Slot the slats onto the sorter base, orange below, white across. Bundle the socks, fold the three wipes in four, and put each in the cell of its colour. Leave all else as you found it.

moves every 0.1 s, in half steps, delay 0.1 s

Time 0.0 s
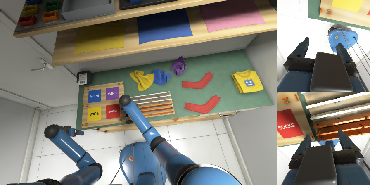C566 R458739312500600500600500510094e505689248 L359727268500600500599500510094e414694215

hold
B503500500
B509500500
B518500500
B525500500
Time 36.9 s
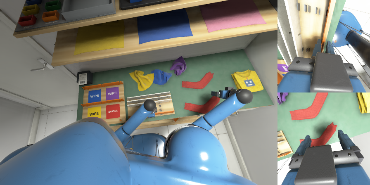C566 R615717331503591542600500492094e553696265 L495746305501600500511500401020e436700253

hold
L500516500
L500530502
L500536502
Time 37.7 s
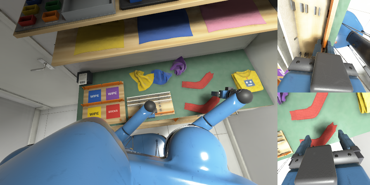C566 R615717331503591542600500492094e553696265 L495754306501600500510500401020e435700252

hold
L500500500500500500480
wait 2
L500498500
hold
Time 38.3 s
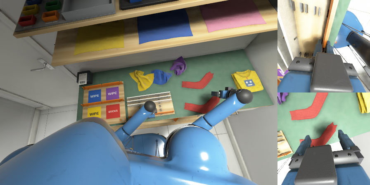C566 R615717331503591542600500492094e553696265 L495754306501600500510500401010e435700252

hold
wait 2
L500488500
L500474500
L498460500
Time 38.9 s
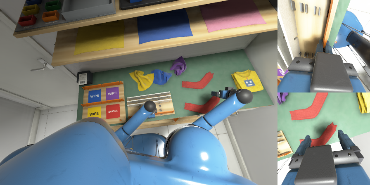C566 R615717331503591542600500492094e553696265 L495751306501600500510500401010e435700252

L490452499
L464464495
L436484492
L424496493
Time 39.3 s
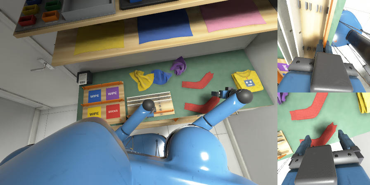C566 R616718331503591542600500492094e553696265 L488744305501600500510500401010e431701250

L423500490
L425500491500500502500
L425500491
L425500491
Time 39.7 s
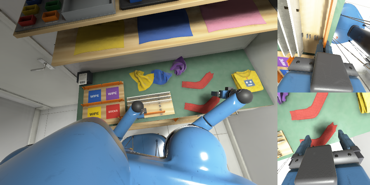C566 R615717331503591542600500492094e553696265 L471744303501600500510500401010e422703242

L425502491
L425500491
L425500491
L424500493
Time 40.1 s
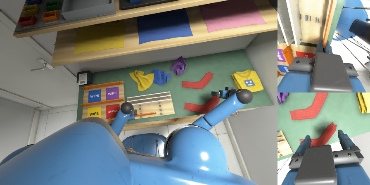C566 R615717331503591542600500492094e553696265 L456744301501600500510500401010e415704234

L424500493
L425500491
L425500491
L424500493
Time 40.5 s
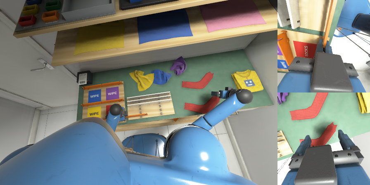C566 R615717331503591542600500492094e553696265 L437744299501600500510500401010e412704225

L424500493
L425500491
L424500493
L424500493
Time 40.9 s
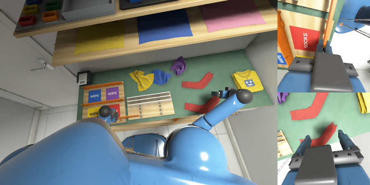C566 R615717331503591542600500492094e553696265 L422744297501600500510500401010e414703219

L424500493
L424500493
L424500493
L432504492
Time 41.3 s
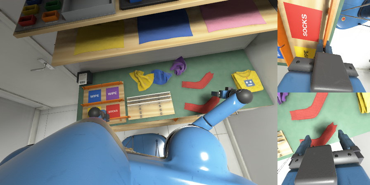C566 R615717331503591542600500492094e553696265 L405744295501600500510500401010e418703218

L446510494
L470518497
L490522500
L498514500
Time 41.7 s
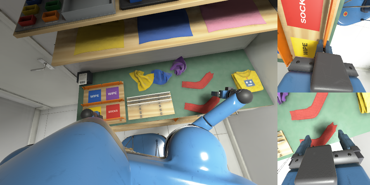C566 R615717331503591542600500492094e553696265 L396748294500600500510500401010e419703219

L500504500
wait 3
L500500500
L500502500
L500506500
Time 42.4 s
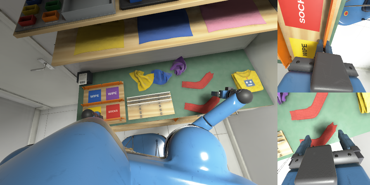C566 R615717331503591542600500492094e553696265 L396749294500600500510500401010e419703219

L498508498
L498510498
L500510500
L500510500
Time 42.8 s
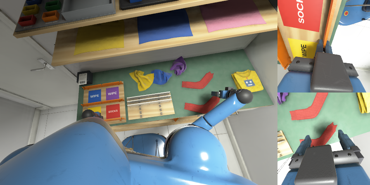C566 R615717331503591542600500492094e553696265 L396751294500600500510500401010e419703219

L500510500
L500510500
L500510500
L500512500
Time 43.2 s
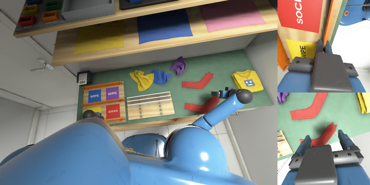C566 R615717331503591542600500492094e553696265 L396753294500600500511500401010e419703218

L500510500
L500508500
L500510500
L500500502
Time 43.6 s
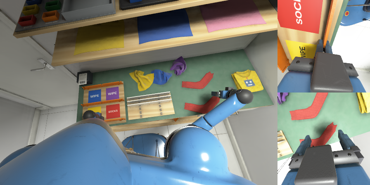C566 R616717331503590542600500492094e553696265 L396754294500600501510500401010e419703218

L500500500
hold
hold
hold
